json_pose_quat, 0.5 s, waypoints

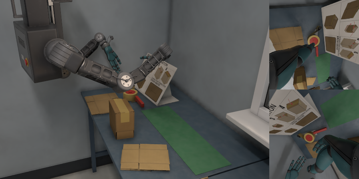R 602 -102 1124, -27 96 -11, 8 -9 -99, 54, tips 15 13 125, 21 81 125, 4 82 126, -12 81 121. L 549 82 1109, 27 -96 -10, -2 -11 99, 30, tips 55 -104 75, 27 -144 97, 5 -153 101, -17 -142 101. Base. Camera -321 -1403 1652, 50 76 -41, 84 -55 1
{"right": {"position": [0.602, -0.102, 1.124], "rotation": [0.664, -0.734, -0.120, 0.075], "gripper": 0.054, "thumb": [0.015, 0.013, 0.125], "index": [0.021, 0.081, 0.125], "middle": [0.004, 0.082, 0.126], "ring": [-0.012, 0.081, 0.121]}, "left": {"position": [0.549, 0.082, 1.109], "rotation": [0.663, 0.736, 0.086, 0.109], "gripper": 0.030, "thumb": [0.055, -0.104, 0.075], "index": [0.027, -0.144, 0.097], "middle": [0.005, -0.153, 0.101], "ring": [-0.017, -0.142, 0.101]}, "base": [0.000, 0.000, 0.000]}

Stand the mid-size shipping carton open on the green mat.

{"right": {"position": [0.603, -0.102, 1.124], "rotation": [0.663, -0.735, -0.121, 0.073], "thumb": [0.015, 0.012, 0.125], "middle": [0.004, 0.082, 0.125]}, "left": {"position": [0.550, 0.082, 1.109], "rotation": [0.663, 0.736, 0.084, 0.110], "ring": [-0.017, -0.145, 0.097]}, "base": [-0.016, 0.003, -0.070]}
